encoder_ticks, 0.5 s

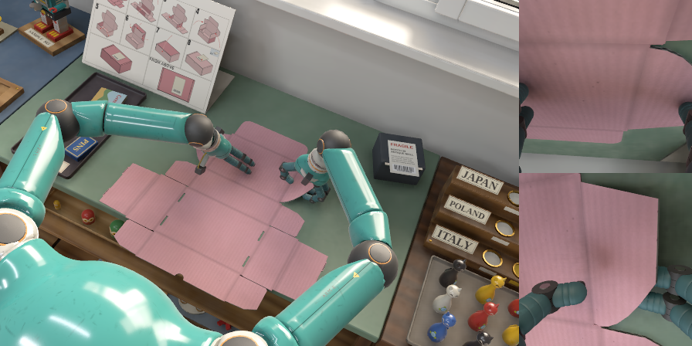R joints 110 52 -70 69 95 -75 132, 671 -125 778, 12 26 -96, -1 -96 -27, 38, tips 0 -24 129, 12 32 132, -12 31 132. L joints 109 52 -72 94 58 -71 -23, 671 84 779, 54 -7 -84, 8 100 -4, 126, tips 0 76 145, 12 -75 146, -12 -74 146. Torso joints 312. Base. Camera -193 -300 1861, 61 20 -77, 44 -89 11
3303,2645,1257,2831,3129,1193,3547,38,0,-24,129,12,32,132,-12,31,132,3285,2642,1223,3116,2705,1238,1791,126,0,76,145,12,-75,146,-12,-74,146,312,0,0,2048

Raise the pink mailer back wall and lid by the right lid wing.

3308,2597,1274,2744,3188,1135,3493,14,0,-13,125,12,19,127,-12,19,127,3272,2639,1220,3109,2707,1253,1788,118,0,65,149,12,-70,148,-12,-74,146,312,0,0,2048
